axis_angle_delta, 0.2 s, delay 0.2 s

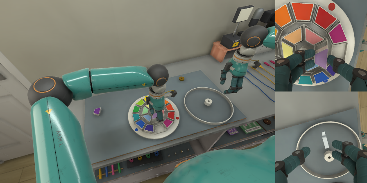R 385 -378 119, 0 0 -100, -94 34 0, 42, tips 0 -30 146, 12 29 147, -12 29 147. L 405 -27 76, 0 0 -100, -99 13 0, 22, tips 0 19 145, 12 -19 146, -12 -19 146. Base. Camera 117 127 591, 65 -19 -73, -37 -93 -9

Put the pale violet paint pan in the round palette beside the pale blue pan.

right position: 0.0 0.0 0.0; rotation: -0.28 0.12 -0.95 0.1; thumb: 0.0 0.0 0.0; index: 0.0 0.0 0.0; middle: 0.0 0.0 0.0
left position: 0.2 0.0 -1.2; rotation: -0.70 -0.16 -0.70 0.7; gripper: 0.7; thumb: 0.0 -0.8 -0.2; index: 0.0 0.5 -0.2; middle: 0.0 0.6 -0.2
base: 0.0 0.0 0.0
